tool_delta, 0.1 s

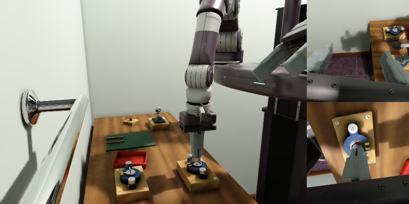R 120 312 618, -1 100 1, -98 0 -21, 2. L 222 51 418, -75 63 -19, -6 22 97, 94. Base. Camera 401, -1 25 97, 100 2 0

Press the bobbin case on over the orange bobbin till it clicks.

R500500505500500500499 L500500500500500500500 B500500500
